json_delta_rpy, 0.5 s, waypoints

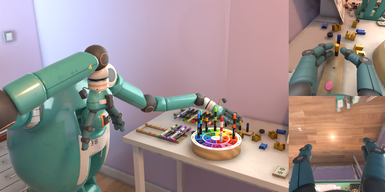R 302 -189 334, 0 0 -100, 18 98 -1, 126, tips 0 -75 146, 12 74 147, -12 74 147. L 531 674 46, 91 -8 -42, -9 -100 0, 16, tips 0 17 145, 12 -16 146, -12 -16 146. Base. Camera 829 -924 764, -44 84 -33, 89 45 -5

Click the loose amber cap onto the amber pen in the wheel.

{"right": {"position": {"x": -0.1, "y": -0.1, "z": 0.1}, "rotation": {"roll": -0.1, "pitch": 0.1, "yaw": 0.1}}, "left": {"position": {"x": 4.5, "y": 0.3, "z": -2.5}, "rotation": {"roll": 0.1, "pitch": 0.1, "yaw": 0.1}, "grip": 0.11, "thumb": {"thumb_x": 0.0, "thumb_y": -2.0, "thumb_z": 0.0}, "index": {"index_x": 0.0, "index_y": 2.0, "index_z": 0.0}, "middle": {"middle_x": 0.0, "middle_y": 2.0, "middle_z": 0.0}}}
